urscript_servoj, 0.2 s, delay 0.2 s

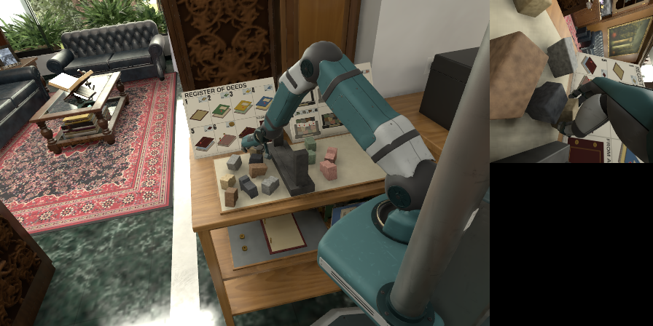R joints 0 50 97 -16 -49, 725 -16 49, 35 -45 -82, 80 60 1, 43, tips 15 21 124, 23 92 127, 7 66 126. Torso joints 650. Base. Camera -159 495 733, 72 -37 -59, -52 -85 -11
servoj([0.0008, 0.8703, 1.6874, -0.2752, -0.8510])
rq_move(140)
set_thumb([0.015, 0.021, 0.124])
set_index([0.023, 0.092, 0.127])
set_middle([0.007, 0.066, 0.126])
set_torso([0.650])
set_base([0.000, 0.000, 0.0000])

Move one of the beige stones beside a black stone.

servoj([-0.0030, 0.8776, 1.7146, -0.3493, -0.9279])
rq_move(147)
set_thumb([0.015, 0.022, 0.124])
set_base([0.000, 0.000, -0.0001])
